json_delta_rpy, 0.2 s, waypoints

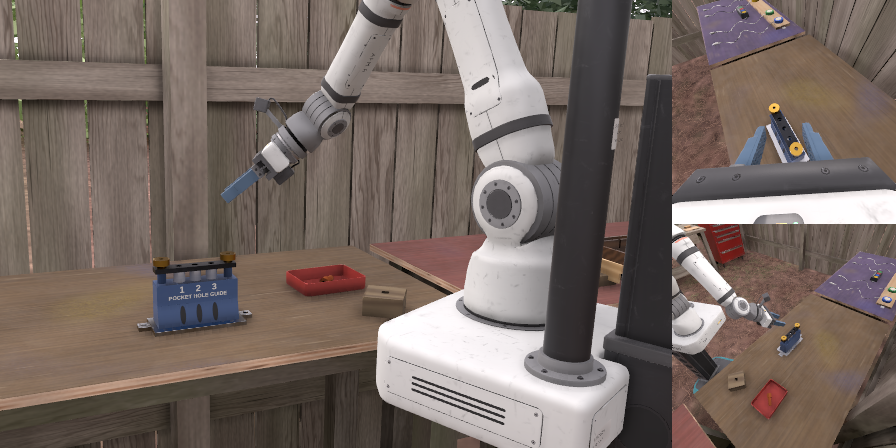R 596 64 249, 55 53 -65, 68 -73 -2, 50. Base. Camera -349 886 469, 63 -75 -21, -76 -65 3

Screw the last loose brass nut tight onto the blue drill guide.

{"arm": {"position": {"x": 0.0, "y": 0.1, "z": -1.8}, "rotation": {"roll": 0.3, "pitch": -1.0, "yaw": -1.4}}}
